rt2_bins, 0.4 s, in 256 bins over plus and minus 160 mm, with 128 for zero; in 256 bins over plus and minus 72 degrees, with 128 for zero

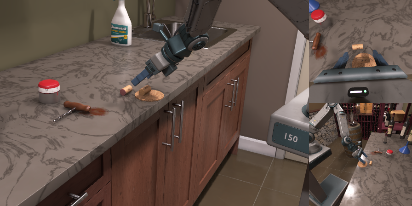R 173 -548 60, 14 -70 -70, -98 -20 0, 76. Camera 1057 193 452, -73 -57 -38, -63 78 4

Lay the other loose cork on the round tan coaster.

0 140 109 129 127 128 128 80
